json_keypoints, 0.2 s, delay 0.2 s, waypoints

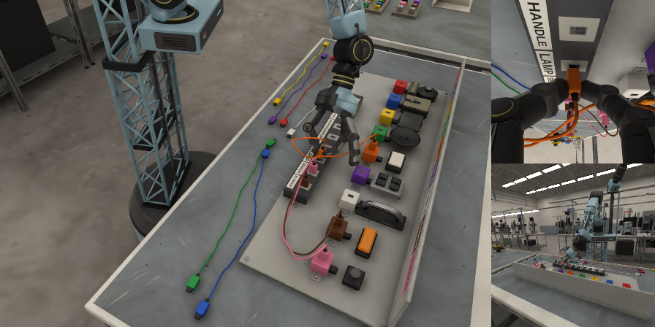R 596 -392 84, -17 -58 -80, 95 -30 2, 6, tips 0 -15 174, 30 95 176, 0 14 176, -30 94 176. Base. Camera 528 -1200 773, -13 71 -69, 98 18 0
{"arm": {"points": [615.9, -322.3, 179.6, 583.4, -388.0, 83.8, 608.2, -395.8, 84.2], "thumb": [0.0, -15.0, 173.5], "index": [30.3, 94.8, 175.9], "middle": [0.0, 14.3, 176.2], "ring": [-30.3, 94.1, 176.1]}, "base": [0.0, 0.0, 0.000]}

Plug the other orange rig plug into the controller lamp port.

{"arm": {"points": [615.3, -322.0, 171.6, 586.2, -388.9, 75.7, 605.3, -394.9, 76.2], "thumb": [0.0, 18.5, 153.8], "index": [30.3, 94.9, 175.8], "middle": [0.0, -37.2, 139.7], "ring": [-30.3, 92.7, 176.8]}}
